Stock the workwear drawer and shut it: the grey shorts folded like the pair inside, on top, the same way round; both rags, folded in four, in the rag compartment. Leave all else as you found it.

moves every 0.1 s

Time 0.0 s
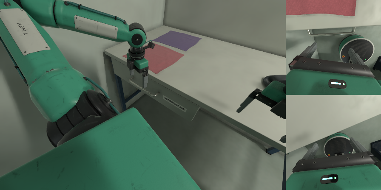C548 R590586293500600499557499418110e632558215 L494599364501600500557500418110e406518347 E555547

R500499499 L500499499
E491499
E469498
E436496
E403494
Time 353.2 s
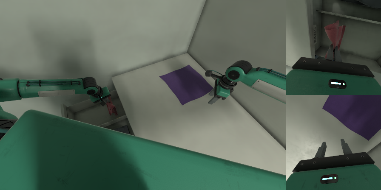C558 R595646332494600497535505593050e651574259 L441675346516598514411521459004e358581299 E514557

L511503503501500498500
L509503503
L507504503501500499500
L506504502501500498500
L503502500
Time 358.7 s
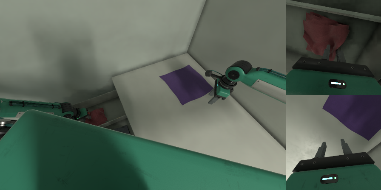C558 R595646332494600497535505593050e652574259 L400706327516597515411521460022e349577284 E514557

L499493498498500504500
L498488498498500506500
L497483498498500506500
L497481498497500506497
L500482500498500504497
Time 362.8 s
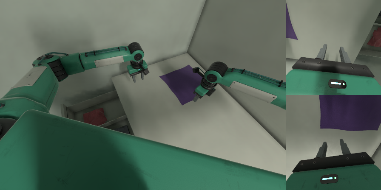C558 R579651336504600501577496564044e643579271 L495650373504600501409504459044e404590335 E514557

R486505505500507500500 L540504519
R486505505501507500500 L540504519
R486506505501506500500 L539505518
R487507505500506500500 L537506518501500500500
R487507505500507500500 L534506517
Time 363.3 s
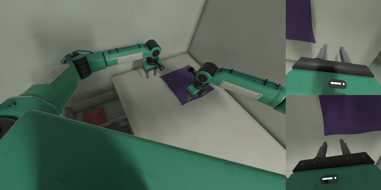C558 R571654339504600501585496553044e638582277 L516654383503600501409504459044e428592340 E514557

R488507505501507500500 L531507516
R489507503501507500500 L528507513500500500500
R490507502500507500500 L524507512
R492508502500505501500 L521508511501500500500
R493509501 L518509510
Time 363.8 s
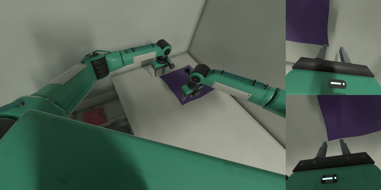C558 R566659341503600501590496543044e633586280 L530659390503600501409503459044e448592341 E514557

R493510500500501500500 L516509508
R494510500500501500500 L514510507500500501500
R495510500500502500500 L512512506
R496510500 L510511505
R497507500 L505507502
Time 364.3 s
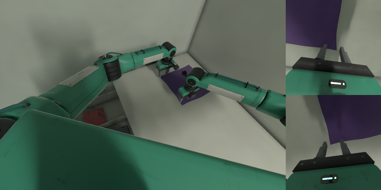C558 R564665341503600500591497541044e631590281 L537665394502600500409502459044e462593338 E514557

R498502499 L500501500
hold
hold
hold
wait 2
R501498499 L498499499
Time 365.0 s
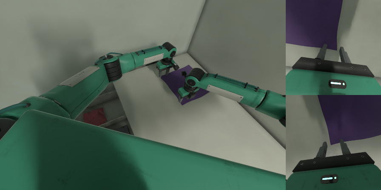C558 R564665341503600501591497541044e630590281 L537665394502600501409502459044e462593338 E514557

hold
hold
hold
R498503499e499500501 L499502499
R498507499501500501500e498502501 L498506499
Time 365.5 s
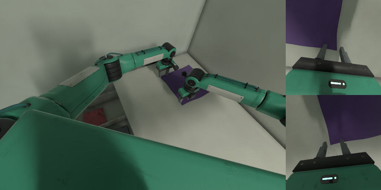C558 R564666341503600501591497541044e631590281 L537666394502600501409502459044e462593338 E514557

R498508499e498504500 L498507499
R499508498e498504500 L498507499501500499500
R498508498 L498507499
R498508499 L498507499
R498508499 L498507499
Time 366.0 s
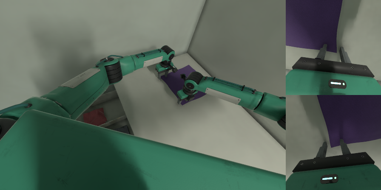C558 R564671341502600501591497541044e630592281 L536670395502600501409503459044e463595337 E514557

R499507498 L499506499
R499504498 L499503499
hold
hold
R501502500500500499493 L501502500500500499492
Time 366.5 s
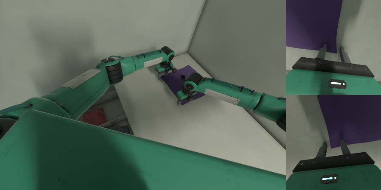C558 R563672341502600502591497541044e630593281 L536671395502600501409503459044e464596337 E514557

R504502501501500498485 L503502501501500498485
R506502501501501498500 L505502501501500497500
R507502502501501497477 L505502501501500497490
R508502503501500497500 L507502502501500497490
R508502503502500496479 L507502502502500497493
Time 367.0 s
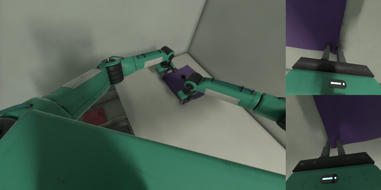C558 R566672342505600503591494541016e630593282 L539671396506600503409507459022e465596337 E514557

R508502503 L507502502502500497500
R507502502502500497492 L505502501502500497490
R507502502502500496500 L506502501502500496492
R505502501 L504502501501500496494
R505502501501500497500 L503502500501500497500
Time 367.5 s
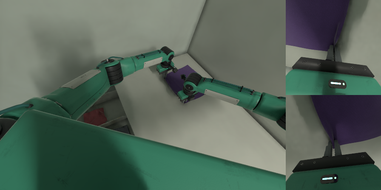C558 R567672343509599505591490541009e630592282 L540671397511599505410512459004e464597337 E514557

R505502501501500496500 L502502500502500497500
L502502500
hold
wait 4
L502501500
R504501501
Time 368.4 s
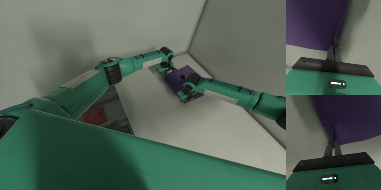C558 R567672343512599505590487541009e630592283 L540671397512599506410514459003e462597337 E514557

L502501500500500499495
R503500500 L501500500
hold
hold
hold
hold
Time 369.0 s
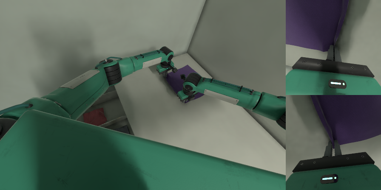C558 R568672343512599506590487541009e630592282 L541671397513599506410514459003e462597336 E514557

hold
hold
R498496498501500499500 L497496497e495497502
R496493496 L494492496501500499500
R493490495501500499500 L492489496501500498500
R492489495501500498500 L492489495
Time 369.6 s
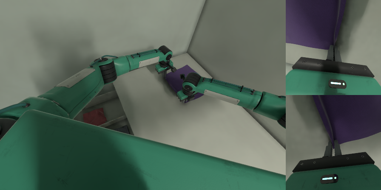C558 R566669341514599507590485541009e630591282 L538668395515599507410516459003e456596338 E514557

R492489496501500498500 L492490494500500498500
R493491496 L493491495
R496495497500500499500 L495494497
R498498498 L498497498501500500500
hold
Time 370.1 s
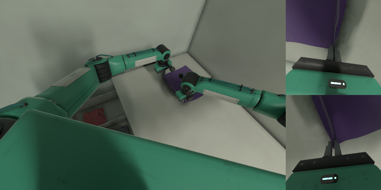C558 R564666340515599507590483541009e629590283 L536665394516598508410518460003e450596339 E514557

hold
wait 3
R498499499
hold
hold
hold
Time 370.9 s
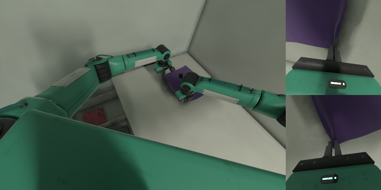C558 R564666340515599507590483541009e629590283 L536665394516598508410518459003e450596339 E514557

R484496491 L484496491500500499500
R468492483501500499500e486502512 L469492483
R460490480501500498500e482502516 L460491480500500498500
R461491480 L461491480
R464493481500500499500 L464492481500500499500
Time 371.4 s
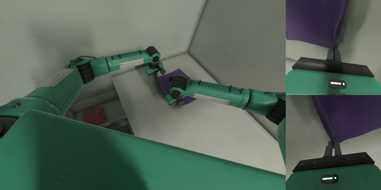C558 R547662331517598509589481540009e623592289 L520662386518598509411520459003e431597338 E514557

R467493482 L468492481500500499500
R468493482500500499500 L469493482
R469493483 L469494483500500499500
R470494484 L470495484500500500500e470495493
R471495484500500501500 L471495484499500501500
